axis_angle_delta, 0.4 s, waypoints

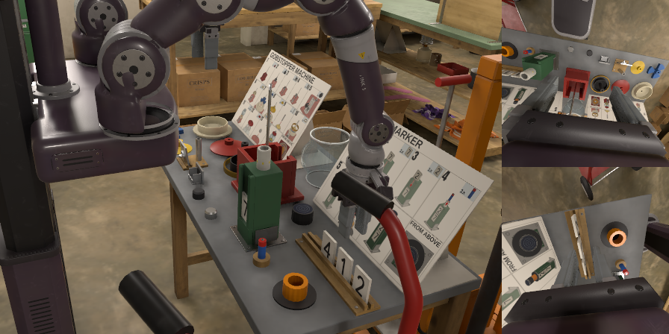R 450 -283 170, -2 1 -100, -100 -2 2, 29. L 290 176 401, 0 0 -100, 0 100 0, 94. Base. Camera -76 -965 743, 35 81 -47, 92 -38 4

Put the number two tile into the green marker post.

right position: 1.9 -2.9 -6.6; rotation: -0.81 -0.58 0.09 0.6
left position: 0.0 0.0 0.0; rotation: 0.40 0.91 0.05 0.1
base: 0.0 0.0 0.0
